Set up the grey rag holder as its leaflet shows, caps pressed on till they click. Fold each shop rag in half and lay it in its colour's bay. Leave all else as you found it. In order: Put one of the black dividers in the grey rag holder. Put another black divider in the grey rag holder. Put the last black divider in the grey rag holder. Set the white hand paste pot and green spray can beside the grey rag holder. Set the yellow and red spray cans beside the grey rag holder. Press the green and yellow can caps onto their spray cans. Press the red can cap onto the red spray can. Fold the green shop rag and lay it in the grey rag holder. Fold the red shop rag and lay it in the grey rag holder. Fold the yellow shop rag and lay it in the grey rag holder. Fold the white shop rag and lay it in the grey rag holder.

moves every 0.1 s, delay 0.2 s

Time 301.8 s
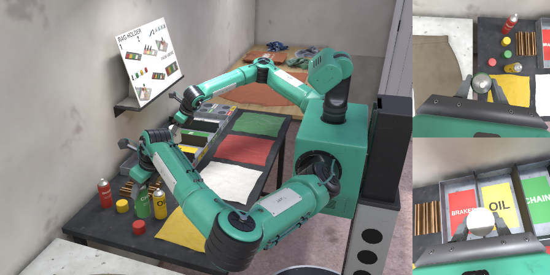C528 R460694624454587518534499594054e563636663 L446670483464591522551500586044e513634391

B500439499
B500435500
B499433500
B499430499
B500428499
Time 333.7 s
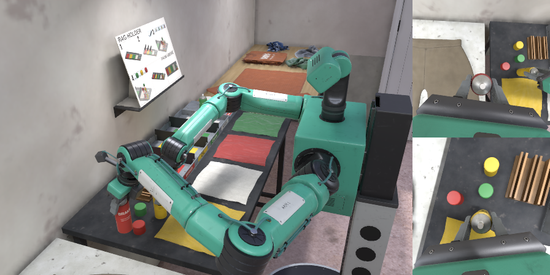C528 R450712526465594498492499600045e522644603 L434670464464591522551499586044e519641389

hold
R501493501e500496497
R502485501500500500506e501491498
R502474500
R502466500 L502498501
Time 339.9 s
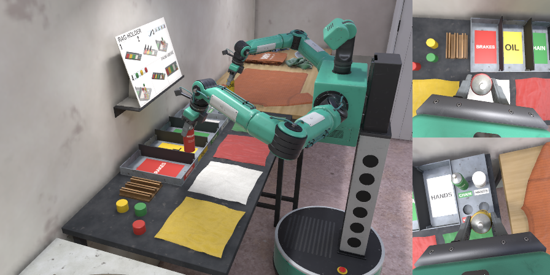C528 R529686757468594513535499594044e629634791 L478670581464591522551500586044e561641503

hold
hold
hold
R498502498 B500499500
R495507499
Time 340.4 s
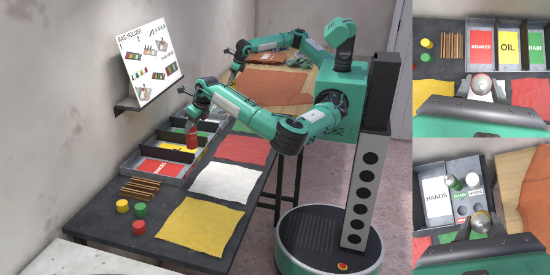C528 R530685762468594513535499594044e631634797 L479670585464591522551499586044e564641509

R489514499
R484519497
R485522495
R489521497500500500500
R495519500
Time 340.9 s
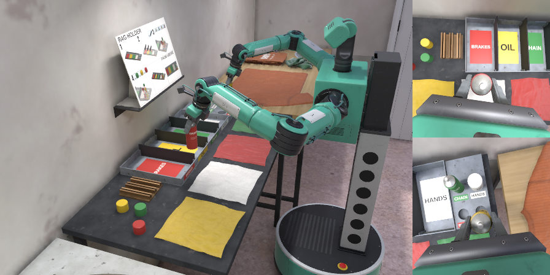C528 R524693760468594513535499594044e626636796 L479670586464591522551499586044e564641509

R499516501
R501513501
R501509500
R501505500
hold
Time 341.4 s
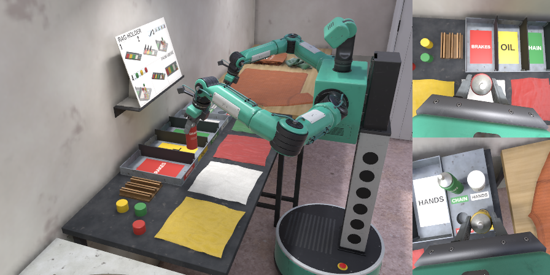C528 R522702760468594513535499594044e622640795 L479670586464591522551499586044e564641509

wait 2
R502499500
R502501501
R502503501499500500500
R501504501
R501504501
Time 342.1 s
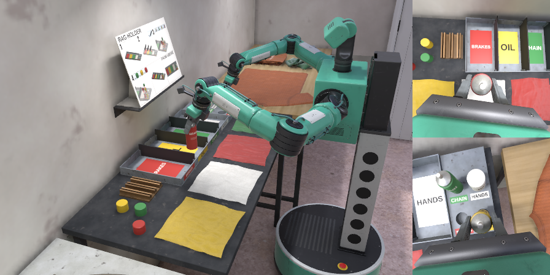C528 R522704760468594513535499594044e622641795 L479670585464591522551499586044e564641509

R501504500
hold
hold
hold
R502501500
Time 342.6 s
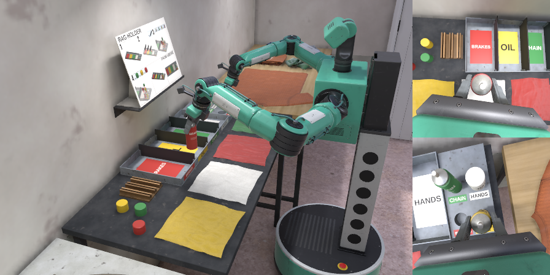C528 R522706760469594512535500594044e622642795 L479670585464591522551499586044e564641509

R502504500
R502507501
R501508501e497502499
R501508500e497501499
R501505500
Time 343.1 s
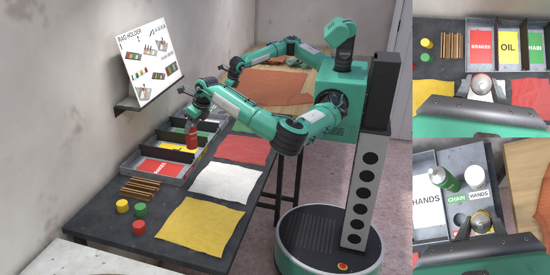C528 R522709760469594512535500594044e622643796 L479670585464591522551499586044e564641509

R502503500
hold
hold
hold
R501500501500500500520
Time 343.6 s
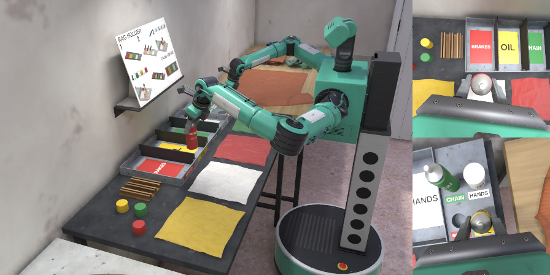C528 R522711760468594512535500594044e622643795 L479670585464591522551499586044e564641509

hold
R501498500
R502495500
R502488500
R503481499 L502498501
R504473499 L503499506
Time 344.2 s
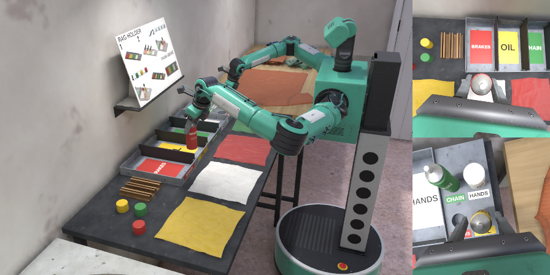C528 R522710760468594512535499594064e622643795 L479670585464591522551499586044e564641509

R506468500500500499500 L505500513500501500500
R513466506499497497500 L508501524500502500500
R523470513498494494500 L511502533500502500500
R534477522498491491500 L514502543500503500500
R541483527498488489500e528495508 L515502548500503500500e481484522
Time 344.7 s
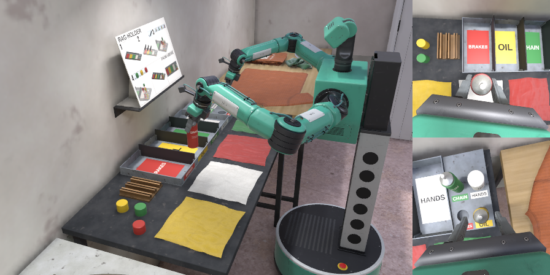C528 R525696761470595511533499594064e625638796 L480671591465591523552499585044e562639511

R544486529497487487500 L515504549500503500500e480483525
R544486529497488487500 L515503549500503501500e480483527
R540487527498489488500 L515504549500504501500e479484530
R535489523498490490500 L515504548500504500500e479486532
R526492516498493492500 L514504548500503500500e480486534
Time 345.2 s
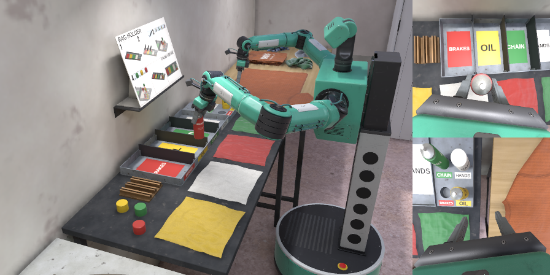C528 R545687775488599503513498599064e640636801 L487673616466591524557499582044e552632522

R517494510499496495500 L514504548500503500500e480487537
R508497505500498497500 L515503548501503500500e481488538
L515504548501503500500e482489540
L514504548500504500500e484489542
R501499499 L514504547500504500500
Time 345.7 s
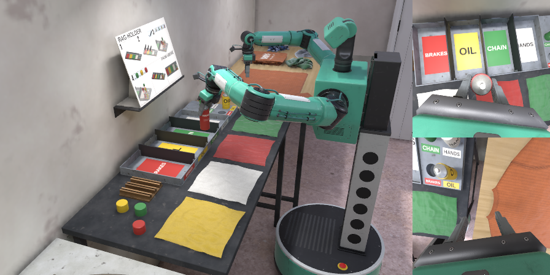C528 R556683784500600500501500600064e647636803 L493676643467591526562499579044e540624540

L515504548501503500500
L515504548501503501500e488495546
L515504548500503501500e490495547
L515504548500504500500e492497548
L514504547500504500500e494499547
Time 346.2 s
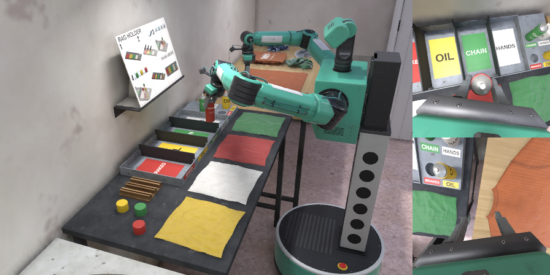C528 R556683784501600500501500600064e647636802 L500679670469591529567499575044e532620563

L514504547501503500500e496500548
L515504547501503500500e498502548
L515503548501503500500e500504548
L515504548500504501500e502506548
L514504547500504501500e504507548
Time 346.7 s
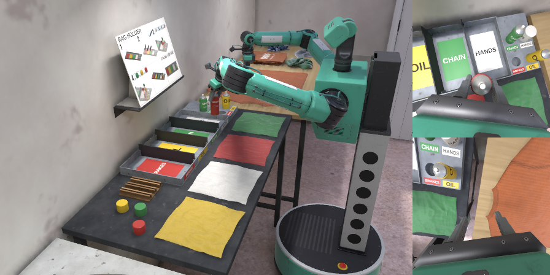C528 R556683784501600500501500600064e647636803 L506683697471591530571499570044e528618588

L514503547501503500500e506508547
L514503547501503500500e508510547
L514505546501503501500e510512547
L513508542501503501500e511513544
L510512533e509515534
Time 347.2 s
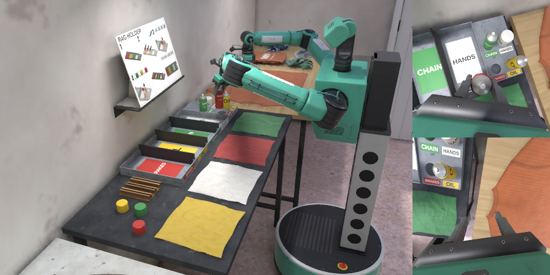C528 R556683784501600500501500600064e647636803 L513685724474591532575499566044e530621614

L506516523500502500500e507516527
L502518514
L501517508
L500516504
L501514504
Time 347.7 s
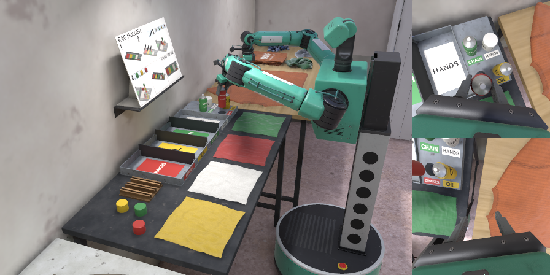C528 R556683784501600500501500600064e647636802 L516693741475591533578499563044e534628631

L501513504
L501510503
L500505500
hold
L501498498
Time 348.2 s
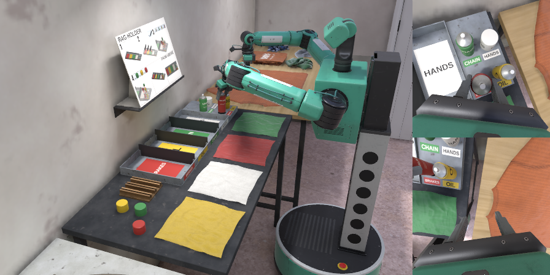C528 R556683784501600500501500600064e647636802 L516702744475591533578499563044e534634634

hold
hold
hold
R500499498 L500499498
R500499497 L500499497
hold
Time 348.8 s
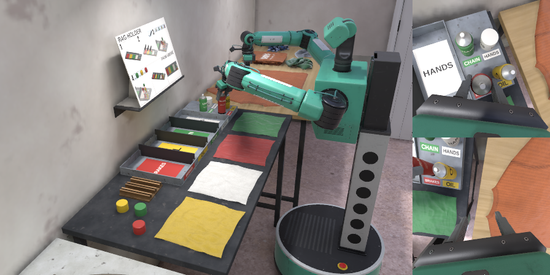C528 R556683784501600500501500600064e647636802 L516702744475591533578499563044e534634634

hold
hold
L501499498501500500500
L502500499
L501502499501500500500
L501503499
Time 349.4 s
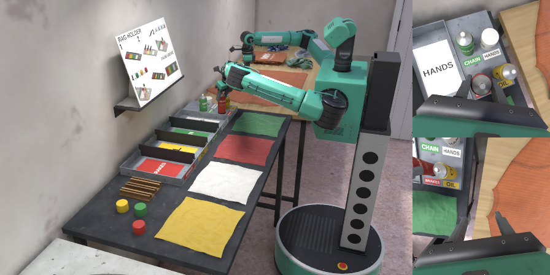C528 R556683784501600500501500600064e647636802 L516703744475591534578498563044e534634634

L501504498
L501503498e501502503
L500501498e501501503
Le501501503
hold
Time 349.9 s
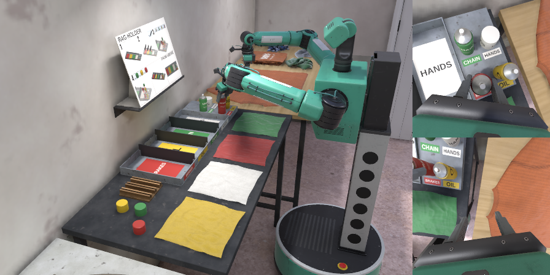C528 R556683784501600500501500600064e647636802 L516705744475591534578498563044e533635634

hold
L501501499
L501504499
L501507499
L501507498
L501507498
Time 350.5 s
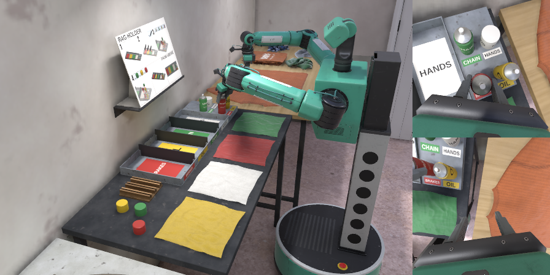C528 R556683784501600500501500600064e647636802 L516706744475591534578498563044e533635634

L501505498
hold
L501500498
hold
hold
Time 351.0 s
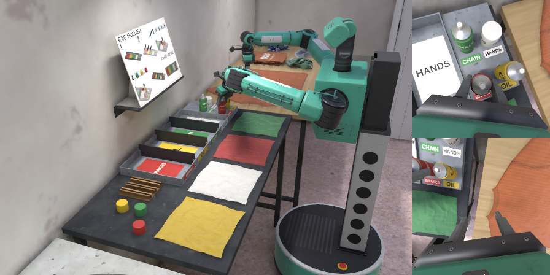C528 R556683784501600500501500600064e647636802 L517710744475590534578498563044e533637634

L500500499500500500514
hold
hold
hold
L501497498
L501494498
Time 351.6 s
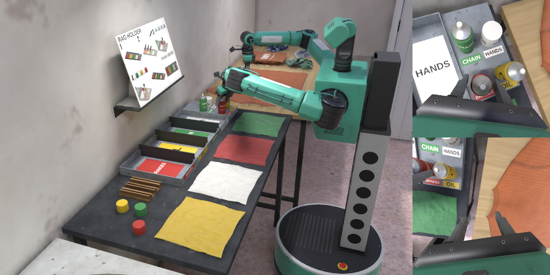C528 R556683784501600500501500600064e646636802 L516710744475591534578498563058e533637634

L501486498
L502477497
L502470495e502485496
L502466493500499499500e502483494
L497471483498497498500e498487487
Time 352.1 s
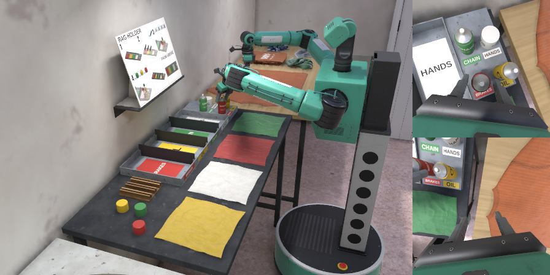C528 R556683784501600500501500600064e647636802 L517703744475591534578498563058e533635633

L490481467496495496500e493489478
L484491455495493495500e489493470
L481497451495492494500e488497468
L481500450495492494500e488499468
L482500450494492494500e490500468
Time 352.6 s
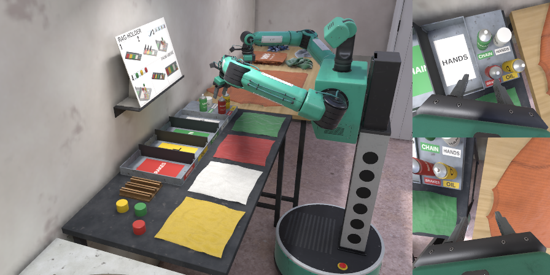C528 R556683784501600500501500600064e646636802 L513693728478594527572497569058e531627623

L482500450494492493500e491501468
L482500449494492493500e492502468
L482500449494492494500e493503469
L482500450494492494500e495502470
L482500450494492494500e496502471
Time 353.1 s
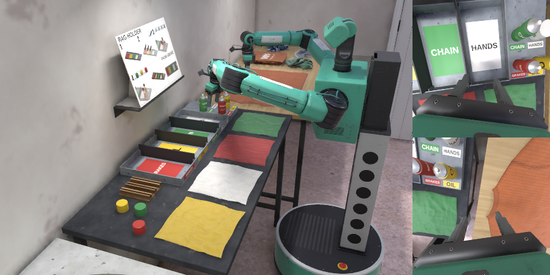C528 R556683784501600500501500600064e647636802 L503693701486598515560496580058e527625604

L482499450494491494500e497503472
L483499452494492494500e498504474
L484499457495493494500e499503478
L487500466496494496500
L492499477497496497500
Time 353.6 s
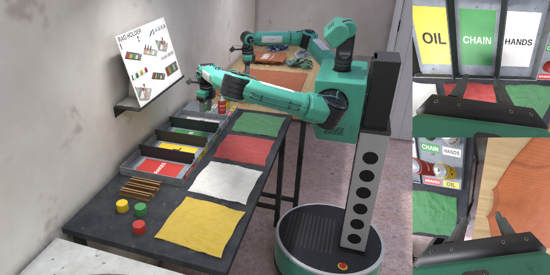C528 R556683784501600500501500600064e647636802 L494693675496600504548499588058e525626586

L497499487
L499499494
hold
L501499499
hold
